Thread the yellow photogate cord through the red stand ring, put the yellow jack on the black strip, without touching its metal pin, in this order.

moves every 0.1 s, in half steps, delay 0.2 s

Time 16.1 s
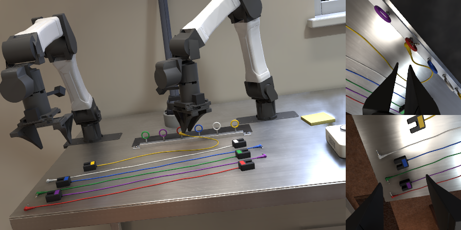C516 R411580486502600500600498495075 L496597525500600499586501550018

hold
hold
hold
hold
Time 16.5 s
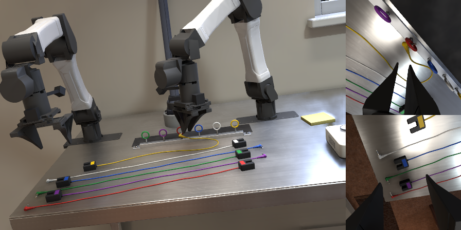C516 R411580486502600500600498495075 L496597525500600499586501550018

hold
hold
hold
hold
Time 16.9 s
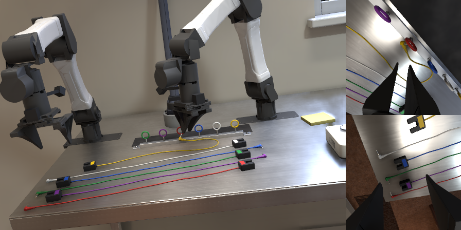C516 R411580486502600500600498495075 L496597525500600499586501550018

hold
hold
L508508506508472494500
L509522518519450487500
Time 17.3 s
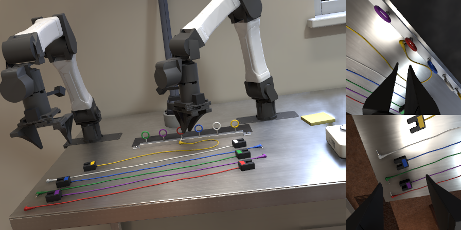C516 R411580486502600500600498495075 L496597525500600499586501550018

L511534523527424481500
L513546527531408476500
L517554529531402474500
L515554527529410474500
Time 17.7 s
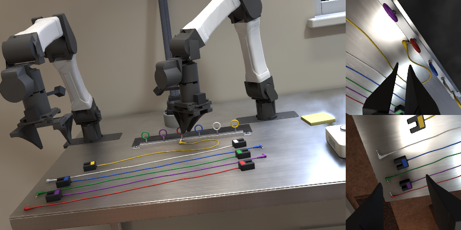C516 R411580486502600500600498495075 L496597525501600502576498565018

L505546520519434483500
L493540512512462493500
L492532508
L490524505504490500500
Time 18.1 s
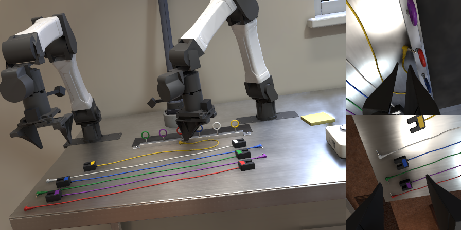C516 R411580486502600500600498495075 L496604527507599513548485586018

hold
hold
L492522502
L492528502504496500500
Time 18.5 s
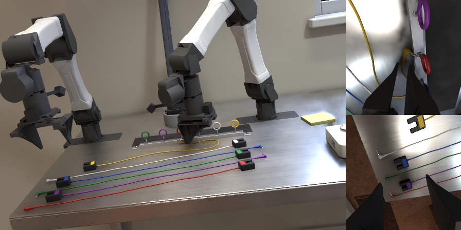C516 R411580486502600500600498495075 L496605527508599514544484588018

L494534504
L496536506506496498500
hold
L496528506504496500497
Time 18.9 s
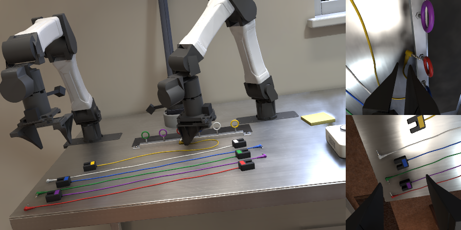C516 R411580486502600500600498495075 L495606526508599514544484588018

hold
L496528506504496500497
L496528506504496500497
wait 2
L498528508506496498497
hold
L499528510506496498497
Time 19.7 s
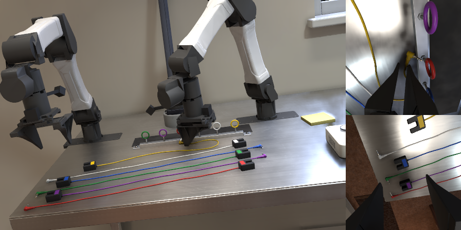C516 R411580486502600500600498495075 L495607526507599514544484589012

hold
L501526512508498498497
hold
L503526512508498496500
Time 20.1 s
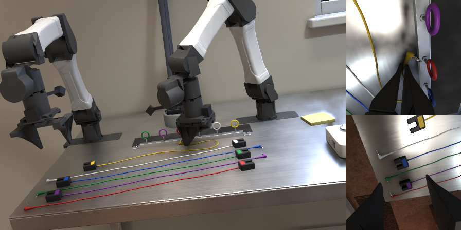C516 R411580486502600500600498495075 L495607526507599513543485589003

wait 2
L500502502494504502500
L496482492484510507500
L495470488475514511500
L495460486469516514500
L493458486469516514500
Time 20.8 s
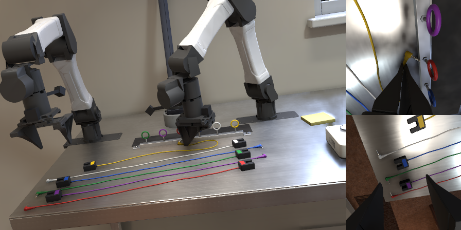C516 R411580486502600500600498495075 L495607526506599512544486589003

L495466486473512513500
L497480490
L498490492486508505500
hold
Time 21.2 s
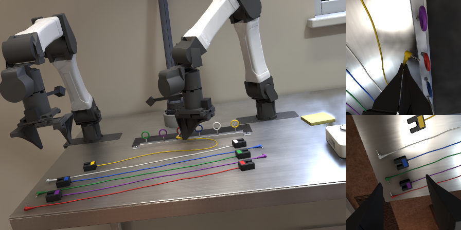C516 R411580486502600500600498495075 L494601525500600502549498587004

L498494494490506503506
hold
L498492498492506504500
L506490506492508504500
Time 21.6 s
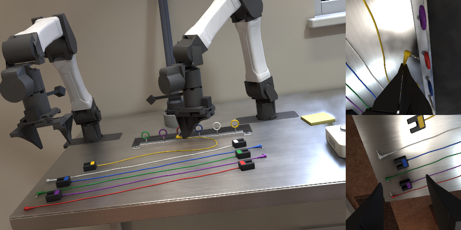C516 R411580486502600500600498495075 L494601524500600500549500587003

L515488519494512502500
L530484536498518496500
L536482544502528494500
L528484538504544492500
L521488529506560492500
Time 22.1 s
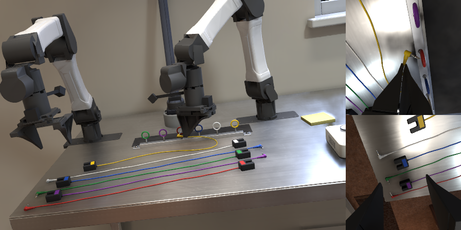C516 R411580486502600500600498495075 L495600526499600499552501585003

L511490523510574497500
L499488518514584503500
L491492520518596505500
L489496527524604505500
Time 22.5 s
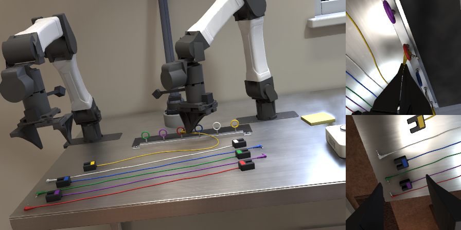C516 R411580486502600500600498495075 L497598530501600501570499571003

L486498529528610507500
L487500525530608510500
L485504521528594509500
L487508517524574507500
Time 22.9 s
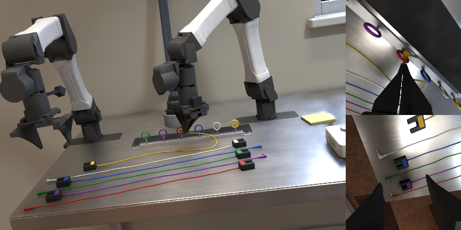C516 R411580486502600500600498495075 L495598530501600508594497535003

L491506516518550505500
hold
hold
hold
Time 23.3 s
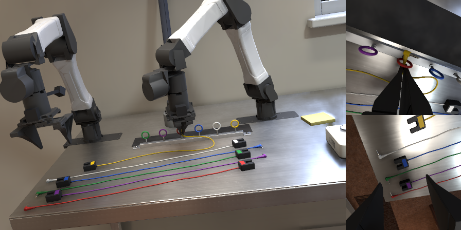C516 R411580486502600500600498495075 L492599531501599515600498504003

hold
L499502514508508498500
L499502518
hold
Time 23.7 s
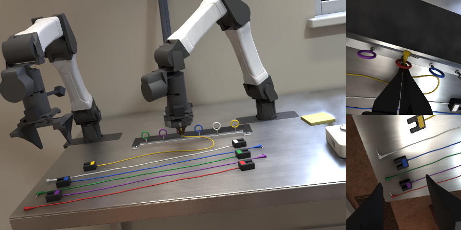C516 R411580486502600500600498495075 L493599531501599515600499500003

L497502518508508498517
hold
hold
hold
L501500516506500496500
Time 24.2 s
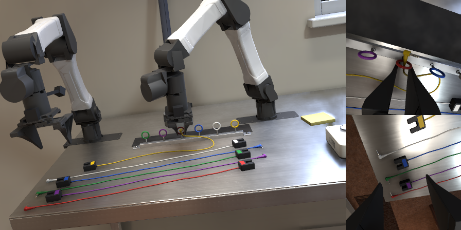C516 R411580486502600500600498495075 L492599531501599515600499499020

L508486508494478492500
L514472499483452487500
L511458491470438492500
L507446486464438502500
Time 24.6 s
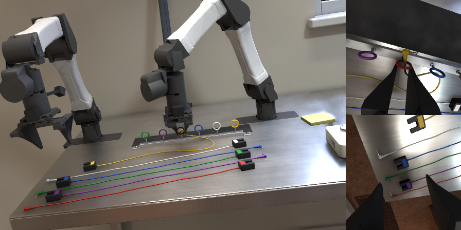C516 R411580486502600500600498495075 L492599531501599515600499501020

L503452486468452506500
hold
hold
hold
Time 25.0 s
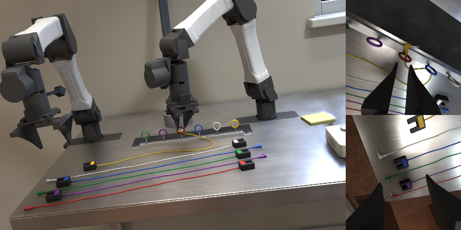C516 R411580486502600500600498495075 L493592530497600501597502525020

hold
L500500496494494500500
hold
hold
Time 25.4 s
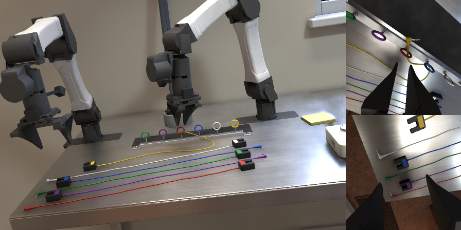C516 R411580486502600500600498495075 L493592530498600499595502530020

hold
hold
hold
hold
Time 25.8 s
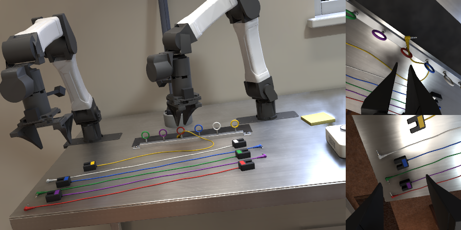C516 R411580486502600500600498495075 L493592530498600499595502531020

hold
hold
hold
L516490497475490487497
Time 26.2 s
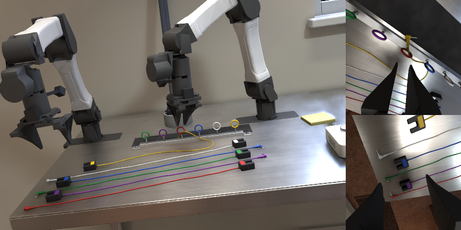C516 R411580486502600500600498495075 L493592530498600499595502531020

L526480497455484476500
L516462503429478470500
L503452510409474469500
L495468516401478469500
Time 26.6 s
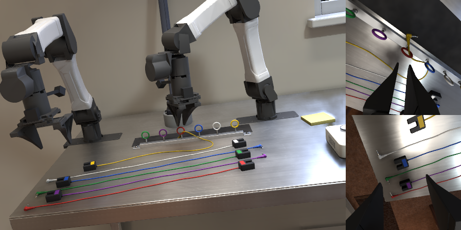C516 R411580486502600500600498495075 L493592530504599486595501532017

L487490517402482467500
L489512515415488470500
L493534516438494469500
L502528508457496478500
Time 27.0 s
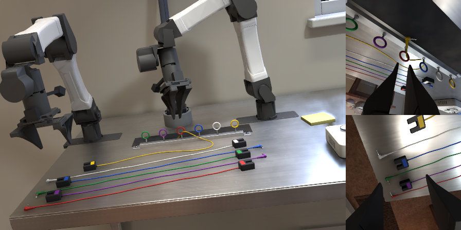C516 R411580486502600500600498495075 L490589538514587453594502533017

L504508496
hold
hold
L499504480488496501500
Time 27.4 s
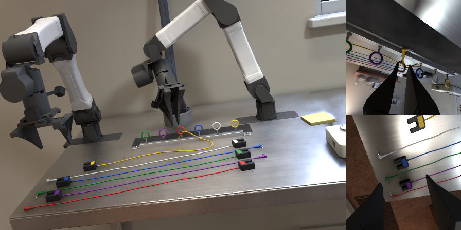C516 R411580486502600500600498495075 L490595541523575438594498533017

L501520474488496503500
L506530468486500499500
L512540465486504497500
L514542463486506495500
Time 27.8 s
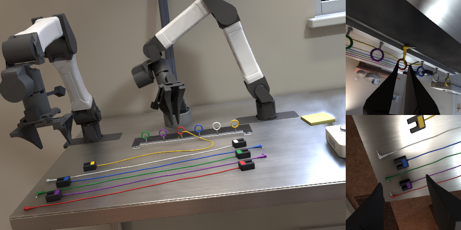C516 R411580486502600500600498495075 L490595540523573435594500534017

L514542463488506495500
L512536467490506495500
L511530473492504496500
hold
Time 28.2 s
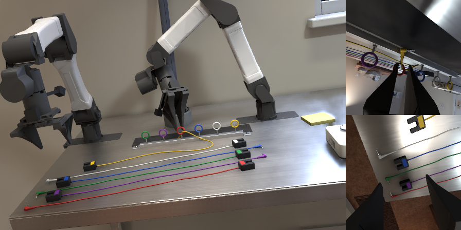C516 R411580486502600500600498495075 L493600536525570432594499533017

L503516486496502498500
L501512488
hold
hold
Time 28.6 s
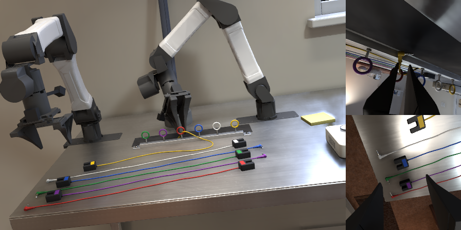C516 R411580486502600500600498495075 L494602534525569432594499533017

L499518486
L499526486496500496497
L497526484
L501526486496500496497
hold
L501514490496502498497
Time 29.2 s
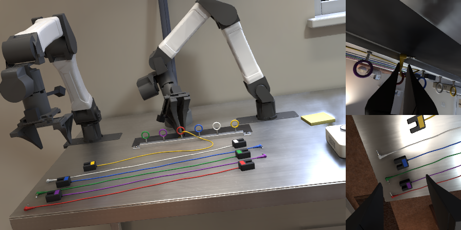C516 R411580486502600500600498495075 L494603534525568432594498533011

hold
L505512490498502496497
L505512490
hold
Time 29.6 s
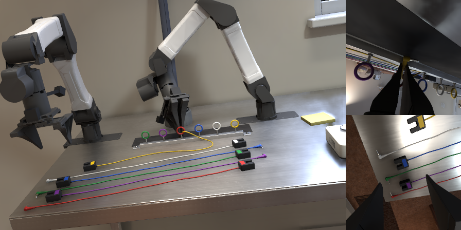C516 R411580486502600500600498495075 L493603534525568431594499533004

hold
L499494510506498504500
L493480528515494511506
L476476539529492522500
L457474550542490532500
L445470551552488539500
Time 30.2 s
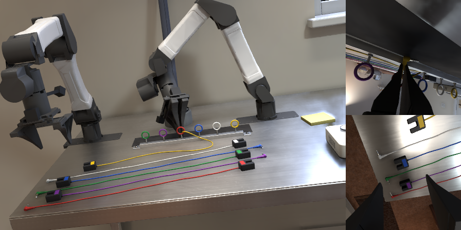C516 R411580486502600500600498495075 L493603535525571434594499534004

L435474551556488541500
L433490547558486537500
L432508544558486533500
L432516536555488529500
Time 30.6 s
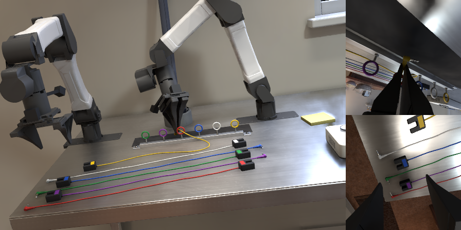C516 R411580486502600500600498495075 L489602540520586452591502541004

L435518527547488526500
L443522521533492520500
L453524518519494513500
L463520516
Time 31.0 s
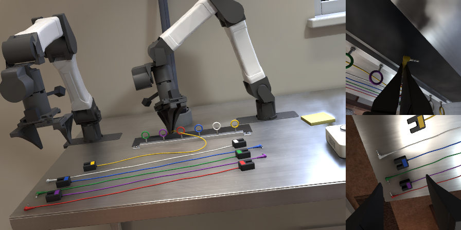C516 R411580486502600500600498495075 L483603543514595472587501549004

L469512510506498508500
hold
hold
L474504503502498508513
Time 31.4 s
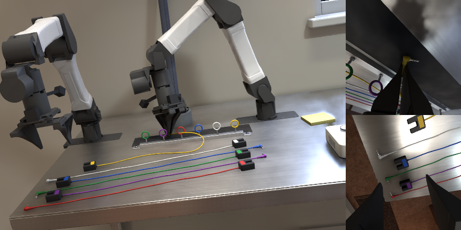C516 R411580486502600500600498495075 L482605545513596476587500549004

hold
hold
hold
L480498505504498506500
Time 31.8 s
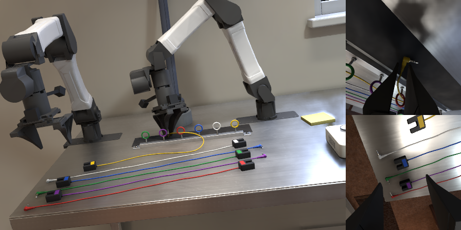C516 R411580486502600500600498495075 L481605545513596475587501549017

L495472512506500502500
L509440518512502499500
L517410525524510501500
L523384527538520508500
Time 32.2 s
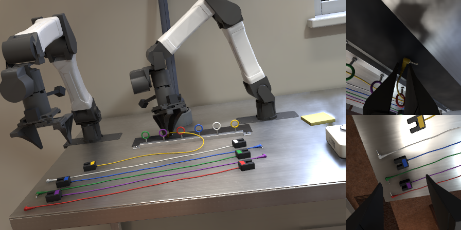C516 R411580486502600500600498495075 L481605545513596476587500549017

L529364528555528521500
L535358522568532532520
L541364516572532536500
L543378516568532538500
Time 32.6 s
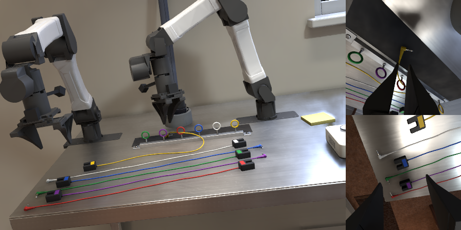C516 R411580486502600500600498495075 L484590546506600493590498544029

L540402510556524533500
L532422506541516528500
L522442507
hold
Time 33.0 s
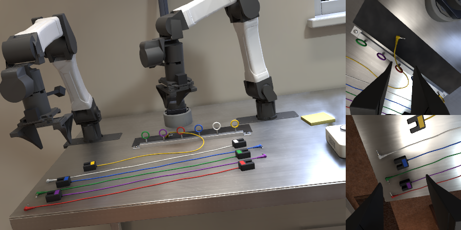C516 R411580486502600500600498495075 L489579543494598519593498538037

hold
hold
L500470508
hold
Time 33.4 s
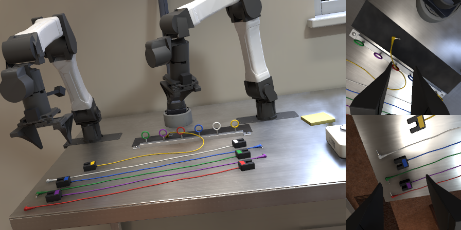C516 R411580486502600500600498495075 L491577543492596525593499536037

hold
hold
hold
hold
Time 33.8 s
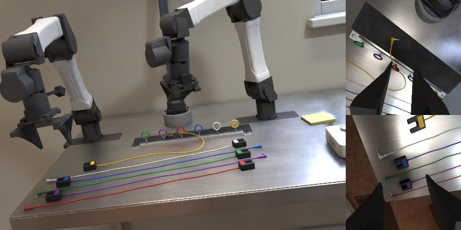C516 R411580486502600500600498495075 L491577543491596526594499535037

hold
hold
hold
hold
